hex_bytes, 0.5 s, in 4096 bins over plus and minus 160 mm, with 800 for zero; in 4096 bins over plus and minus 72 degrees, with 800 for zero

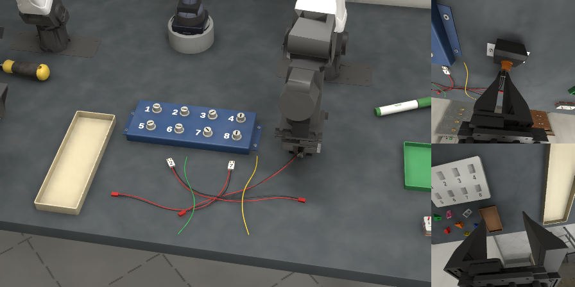R -449 884 942, 0 100 1, 98 0 -20, 75. L 127 972 908, -4 97 -23, 98 0 -18, 11. Camera 1000, -2 72 69, 100 3 0

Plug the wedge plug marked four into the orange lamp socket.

8008008008008008000007BC8087917F8879800DEB
